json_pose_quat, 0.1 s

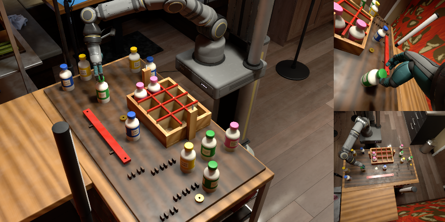R 564 -63 148, 0 0 -100, 49 87 0, 37, tips 13 15 104, 20 64 105, 6 64 106. Base. Camera 992 979 977, -43 -59 -68, -81 58 0
{"arm": {"position": [0.564, -0.063, 0.148], "rotation": [0.001, -0.254, -0.967, 0.000], "gripper": 0.037, "thumb": [0.013, 0.015, 0.104], "index": [0.020, 0.064, 0.105], "middle": [0.006, 0.064, 0.106]}, "base": [0.000, 0.000, 0.000]}

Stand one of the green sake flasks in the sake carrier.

{"arm": {"position": [0.564, -0.063, 0.140], "gripper": 0.035, "thumb": [0.013, 0.016, 0.104], "index": [0.020, 0.062, 0.105], "middle": [0.006, 0.063, 0.106]}}
